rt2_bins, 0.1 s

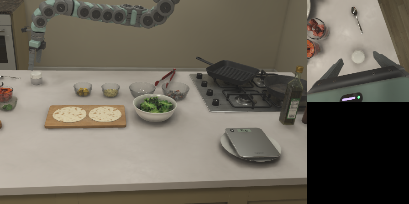R 520 606 111, 14 11 -98, 61 -79 0, 110. Base. Camera -1131 1652 831, 55 -71 -44, -77 -64 6

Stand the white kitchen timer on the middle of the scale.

0 128 128 128 128 128 128 0 128 128 128
